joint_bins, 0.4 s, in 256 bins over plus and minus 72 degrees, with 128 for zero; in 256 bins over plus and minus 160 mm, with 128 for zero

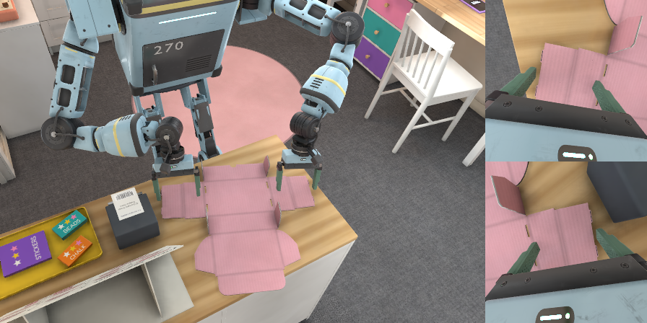R joints 50 33 -60 118 19 -95 81, 432 -156 32, 41 -7 -91, -30 -95 -6, 110. L joints 108 38 -124 95 61 -37 58, 550 202 32, 37 -18 -91, -32 -95 5, 110. Torso joints 455. Base. Camera 1114 -348 1034, -55 33 -77, 44 90 7

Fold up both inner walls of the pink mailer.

128 125 128 126 127 127 128 255 127 127 130 129 125 126 131 254 128 128 128 128
